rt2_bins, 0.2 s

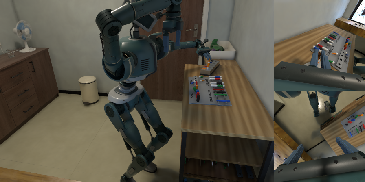R 327 -130 1239, 0 0 -100, 0 100 0, 110. L 282 664 945, 72 -57 -39, -62 -79 0, 10. Base. Camera 738 -977 1486, -53 71 -45, 82 58 -5

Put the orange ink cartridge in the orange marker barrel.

0 128 128 128 128 128 128 0 128 128 134 128 128 128 254 128 128 128
